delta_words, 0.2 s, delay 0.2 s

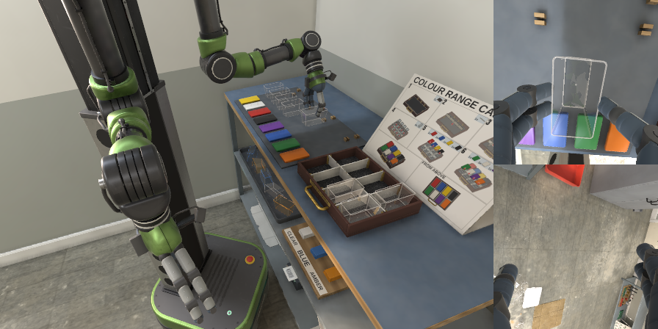R -140 469 262, 33 83 -45, 50 -56 -67, 126, tips 0 -75 146, 12 74 147, -12 74 147. L 216 527 1016, 0 100 1, 31 1 -95, 46, tips 0 31 145, 12 -31 147, -12 -31 147. Base. Camera 643, -5 60 79, 100 9 0

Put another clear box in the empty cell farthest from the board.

R right 0i500500500m500500500 L right 38 up 9 near 115 tipnear 1 close 15t500491498i500507499m500507499 B500500500
